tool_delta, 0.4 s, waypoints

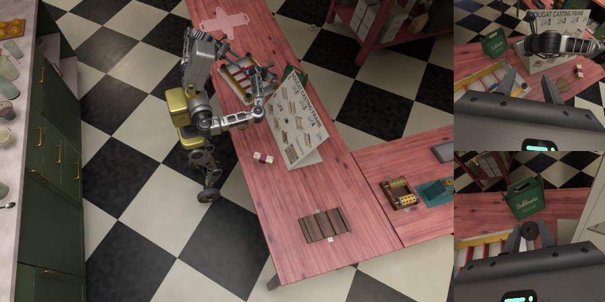R 263 1409 1347, 68 62 40, 51 0 -86, 35. L 10 1264 1352, 80 53 -27, -32 0 -95, 52. Base. Camera 2547, -3 87 49, 100 3 0

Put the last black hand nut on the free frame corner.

R469453574514501490465 L500500500501500500500 B500500500
